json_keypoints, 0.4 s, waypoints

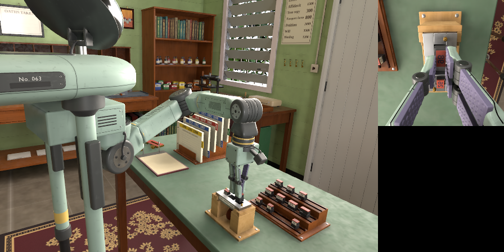R 485 -314 133, 0 0 -100, -98 20 0, 12. Base. Camera -141 -730 534, 67 69 -27, 73 -69 4
{"arm": {"points": [484.0, -314.1, 253.2, 500.4, -317.4, 133.3, 468.7, -310.9, 133.1]}, "base": [0.0, 0.0, 0.000]}

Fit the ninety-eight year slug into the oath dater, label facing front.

{"arm": {"points": [484.4, -313.3, 242.2, 494.9, -315.6, 122.3, 474.9, -311.5, 122.2]}, "base": [0.0, -0.1, 0.000]}
